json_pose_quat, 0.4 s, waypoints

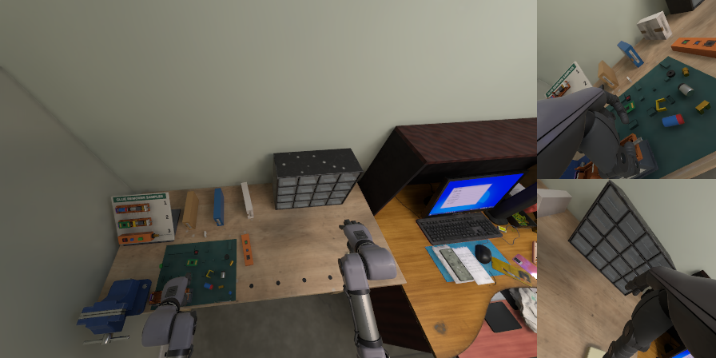R 444 -337 1107, 8 -22 -97, 100 -2 9, 96, tips 15 -12 123, 26 105 124, 5 106 125, -16 106 122, -40 102 103. L 357 312 960, 4 10 -99, -100 -7 -5, 17, tips 16 -24 109, 23 -68 110, 5 -44 67, -12 -42 60, -27 -38 55. Base. Camera 235 -7 1804, 61 -6 -79, -9 -100 0
{"right": {"position": [0.444, -0.337, 1.107], "rotation": [0.110, 0.714, 0.690, -0.047], "gripper": 0.096, "thumb": [0.015, -0.012, 0.123], "index": [0.026, 0.105, 0.124], "middle": [0.005, 0.106, 0.125], "ring": [-0.016, 0.106, 0.122], "little": [-0.040, 0.102, 0.103]}, "left": {"position": [0.357, 0.312, 0.960], "rotation": [0.050, -0.733, 0.678, 0.019], "gripper": 0.017, "thumb": [0.016, -0.024, 0.109], "index": [0.023, -0.068, 0.110], "middle": [0.005, -0.044, 0.067], "ring": [-0.012, -0.042, 0.060], "little": [-0.027, -0.038, 0.055]}, "base": [0.000, 0.000, 0.000]}

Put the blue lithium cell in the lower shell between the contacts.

{"right": {"position": [0.445, -0.337, 1.108]}, "left": {"position": [0.371, 0.250, 0.916], "rotation": [0.000, -0.652, 0.758, 0.001], "gripper": 0.016, "thumb": [0.015, -0.024, 0.109], "index": [0.023, -0.069, 0.110], "middle": [0.005, -0.043, 0.074], "ring": [-0.012, -0.040, 0.065], "little": [-0.027, -0.038, 0.059]}}
